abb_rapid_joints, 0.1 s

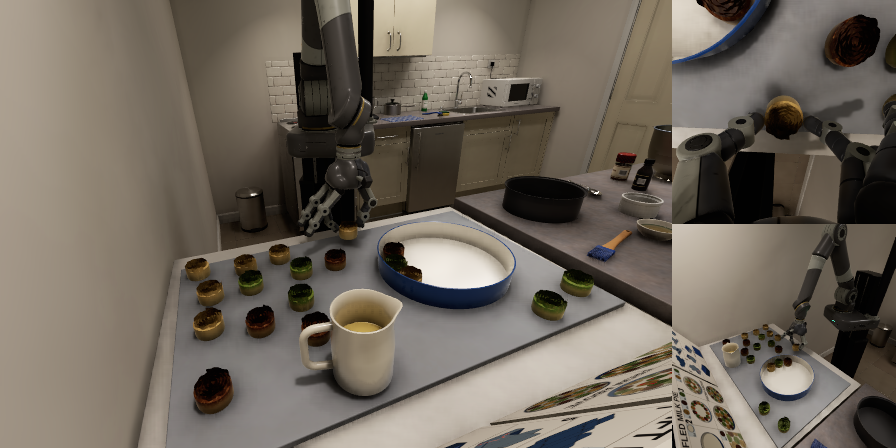R joints -13 24 6 135 -18 25 86, 420 109 72, 2 -3 -100, 46 -89 3, 49, tips 0 -37 176, 30 118 162, 0 35 178, -30 120 161. Torso joints 859. Base. Camera 1183 153 435, -90 -9 -43, -8 100 -4
MoveAbsJ [-13.1,24.5,5.6,134.6,-18.2,24.5,86.1], vmax, fine, tool0;
g_MoveTo 48.7;
Set_thumb [0.0,-36.7,175.6];
Set_index [30.3,117.9,162.1];
Set_middle [0.0,35.3,177.6];
Set_ring [-30.3,119.5,160.6];
Set_torso [859.4];
Set_base [0.0,0.0,0.0];

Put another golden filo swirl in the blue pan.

MoveAbsJ [-13.4,19.7,7.3,133.1,-17.8,31.9,83.5], vmax, fine, tool0;
g_MoveTo 33.3;
Set_thumb [0.0,-34.1,175.1];
Set_index [30.3,113.9,165.1];
Set_middle [0.0,32.1,176.8];
Set_ring [-30.3,116.5,163.6];
